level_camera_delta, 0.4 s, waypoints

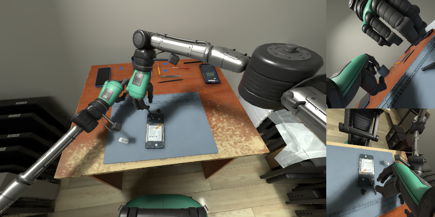R -58 409 331, 16 98 11, -49 18 -85, 12, tips 15 32 124, 20 57 125, 4 59 124, -10 37 99, -20 39 91. L -159 432 430, 24 63 73, -37 76 -53, 10, tips 17 -29 107, 18 -65 108, 7 -44 74, -10 -41 65, -21 -40 59. Base. Head 0 44. Camera 1257, 0 80 60, 100 0 0

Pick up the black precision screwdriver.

R520490498500565499519t500492500i500512502m500511501r498533522l492534519 L500500500500500500499i500500500m500500500r500500500l500500500 B500500500 E500500
